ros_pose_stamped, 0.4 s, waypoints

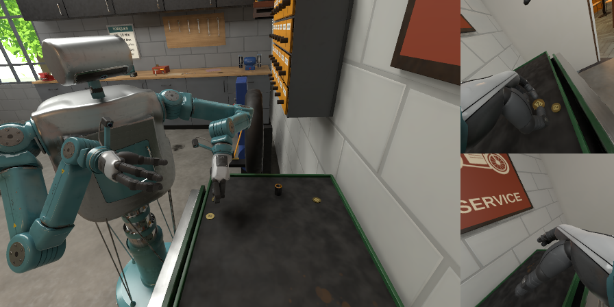R 475 6 1197, 51 81 -28, 86 -47 21, 96, tips 15 -12 123, 21 106 124, 4 106 125. L 458 154 1015, 5 -25 -97, -86 49 -18, 11, tips 18 -28 107, 18 -64 109, 6 -44 65. Camera 898 -126 1460, -69 54 -49, 64 77 -5
right_pose: {position: {x: 0.4747, y: 0.0060, z: 1.1973}, orientation: {x: -0.655, y: -0.461, z: -0.554, w: 0.229}}
right_gripper: {position: 0.0960}
right_thumb: {thumb_x: 0.0150, thumb_y: -0.0120, thumb_z: 0.1231}
right_index: {index_x: 0.0212, index_y: 0.1056, index_z: 0.1243}
right_middle: {middle_x: 0.0040, middle_y: 0.1063, middle_z: 0.1253}
left_pose: {position: {x: 0.4582, y: 0.1536, z: 1.0147}, orientation: {x: 0.491, y: -0.861, z: 0.124, w: 0.040}}
left_gripper: {position: 0.0109}
left_thumb: {thumb_x: 0.0179, thumb_y: -0.0279, thumb_z: 0.1070}
left_index: {index_x: 0.0178, index_y: -0.0638, index_z: 0.1088}
left_middle: {middle_x: 0.0063, middle_y: -0.0437, middle_z: 0.0652}

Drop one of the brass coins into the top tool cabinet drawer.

right_pose: {position: {x: 0.4746, y: 0.0062, z: 1.1972}, orientation: {x: -0.655, y: -0.461, z: -0.553, w: 0.229}}
left_pose: {position: {x: 0.4575, y: 0.1216, z: 1.0197}, orientation: {x: 0.446, y: -0.887, z: 0.077, w: -0.088}}
left_gripper: {position: 0.0000}
left_thumb: {thumb_x: 0.0173, thumb_y: -0.0310, thumb_z: 0.1054}
left_index: {index_x: 0.0186, index_y: -0.0586, index_z: 0.1067}
left_middle: {middle_x: 0.0063, middle_y: -0.0437, middle_z: 0.0651}
